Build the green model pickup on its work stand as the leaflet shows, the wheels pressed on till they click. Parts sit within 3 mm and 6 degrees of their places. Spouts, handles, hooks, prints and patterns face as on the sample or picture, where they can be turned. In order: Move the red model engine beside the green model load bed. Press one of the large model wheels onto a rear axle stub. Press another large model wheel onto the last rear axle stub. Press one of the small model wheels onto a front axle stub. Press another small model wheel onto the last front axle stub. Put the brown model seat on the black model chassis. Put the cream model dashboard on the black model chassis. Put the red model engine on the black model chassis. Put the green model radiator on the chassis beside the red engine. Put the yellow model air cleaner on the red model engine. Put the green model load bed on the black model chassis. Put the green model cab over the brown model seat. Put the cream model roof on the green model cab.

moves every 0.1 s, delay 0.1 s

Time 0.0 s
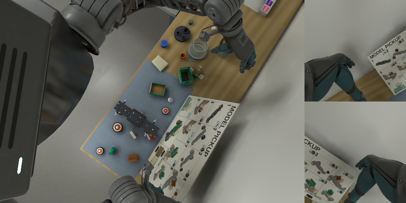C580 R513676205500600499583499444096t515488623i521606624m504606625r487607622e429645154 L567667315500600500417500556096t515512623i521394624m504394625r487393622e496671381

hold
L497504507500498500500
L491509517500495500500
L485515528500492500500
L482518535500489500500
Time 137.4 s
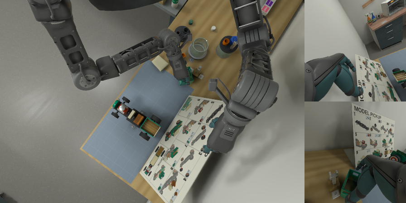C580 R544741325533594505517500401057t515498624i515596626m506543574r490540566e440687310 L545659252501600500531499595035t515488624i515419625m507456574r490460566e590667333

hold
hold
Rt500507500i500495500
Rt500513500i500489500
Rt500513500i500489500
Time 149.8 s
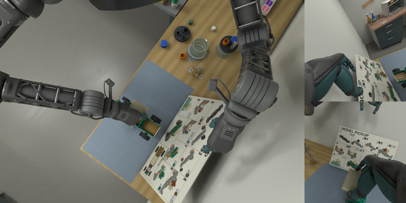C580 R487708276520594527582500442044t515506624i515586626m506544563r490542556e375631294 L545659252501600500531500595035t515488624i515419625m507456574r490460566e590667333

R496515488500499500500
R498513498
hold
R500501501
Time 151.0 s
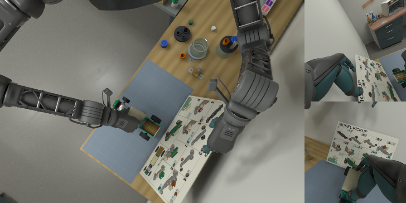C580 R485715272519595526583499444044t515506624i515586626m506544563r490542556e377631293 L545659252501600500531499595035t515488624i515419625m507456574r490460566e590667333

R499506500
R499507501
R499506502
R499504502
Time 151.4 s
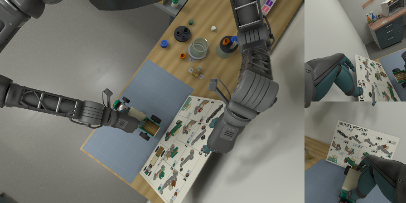C580 R485717271519595526583499444044t515507624i515586625m506544563r490542556e377632293 L545659252501600500531500595035t515488624i515419625m507456574r490460566e590667333

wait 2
R499502501t501514500i501485500
R500500500500500500500t500499500i500499500
R500498500t500498500i500502500
R500495500t500496500i500504500
R500486500t500493500i500507500m500499503r500499502
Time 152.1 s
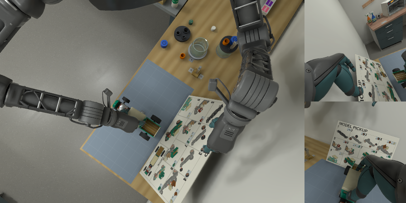C580 R485716271519595526583499444047t515504624i515589625m506544563r490542556e377632293 L545659252501600500531499595035t515488624i515419625m507456574r490460566e590667333

R500476499t500494500i500506500m500500506r500499505e495488502
R500466499t500497500i500503500m500500506r500499505e492484504
R500460500m500500506r500499506e492485506
R500463501t500501500m500500505r500499505e492486506
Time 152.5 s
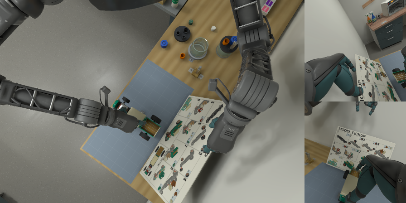C580 R485705271519595526583499444056t515498624i515595626m506544569r490541561e375628294 L545659252501600500531500595035t515488624i515419625m507456574r490460566e590667333

R500471500m500500504r500499504
R500484500
hold
R500500500m500500501
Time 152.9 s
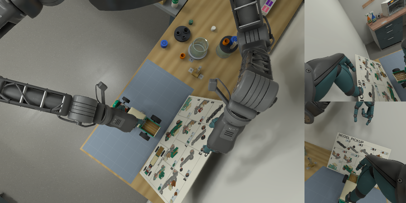C580 R485695272519595526583499444055t515499624i515594626m506544574r490540566e372624296 L545659252501600500531500595035t515488624i515419625m507456574r490460566e590668333

hold
hold
hold
hold
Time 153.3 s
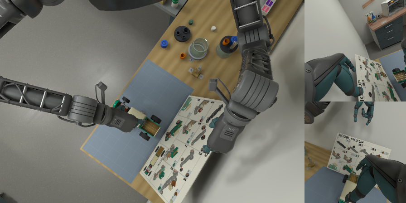C580 R485695272519595526583499444055t515499624i515594626m506544574r490540566e372624296 L545659252501600500531499595035t515488624i515419625m507456574r490460566e590668333

hold
hold
hold
hold
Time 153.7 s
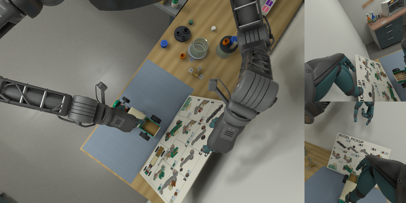C580 R485695272519595526583499444055t515499624i515594626m506544574r490540566e372624296 L545659252501600500531499595035t515488624i515419625m507456574r490460566e590668333

done
